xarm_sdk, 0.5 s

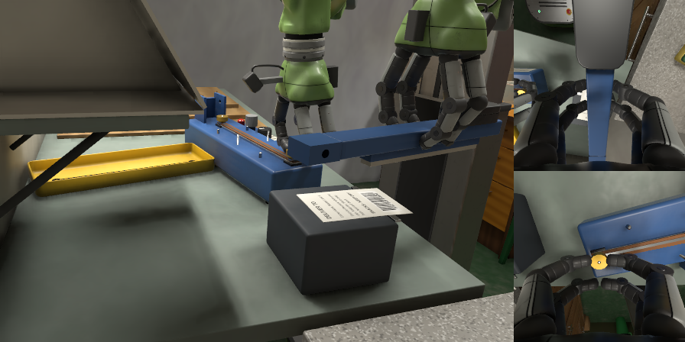R 508 208 74, -9 2 -100, -22 -98 0, 17, tips 18 -16 131, 18 16 131, -18 9 128, -18 -9 129. L 483 396 160, 0 0 -100, 1 100 0, 29, tips 18 22 146, 18 -23 146, -18 -23 146, -18 22 146. Base. Camera 926 732 292, -50 -79 -35, -85 52 5
right.set_servo_cartesian([508.2, 207.5, 73.7, 179.9, 5.0, -12.7])
right.set_gripper_position(114)
right.move_thumb(18.4, -16.5, 131.0)
right.move_index(18.4, 16.4, 131.0)
right.move_middle(-18.4, 9.1, 128.4)
right.move_ring(-18.4, -9.1, 128.5)
left.set_servo_cartesian([482.6, 395.6, 160.0, -179.9, 0.1, 179.6])
left.set_gripper_position(195)
left.move_thumb(18.2, 22.3, 145.8)
left.move_index(18.4, -22.5, 145.6)
left.move_middle(-18.4, -22.6, 145.6)
left.move_ring(-18.4, 22.2, 145.8)
base.move(0.0, 0.0, 0.0)

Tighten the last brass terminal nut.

right.set_servo_cartesian([522.4, 221.1, 73.6, 180.0, 5.1, -80.2])
right.set_gripper_position(19)
right.move_thumb(18.4, -14.6, 129.9)
right.move_index(18.4, 10.9, 129.5)
right.move_middle(-18.4, 10.6, 129.5)
right.move_ring(-18.4, -10.4, 129.3)
left.set_servo_cartesian([482.6, 395.6, 161.2, -179.9, 0.1, 179.6])
left.set_gripper_position(96)
left.move_thumb(18.1, -10.8, 128.8)
left.move_index(19.4, 23.4, 117.6)
left.move_middle(-17.4, 23.5, 117.6)
left.move_ring(-17.4, -23.6, 116.9)
base.move(0.1, 0.0, 0.0)
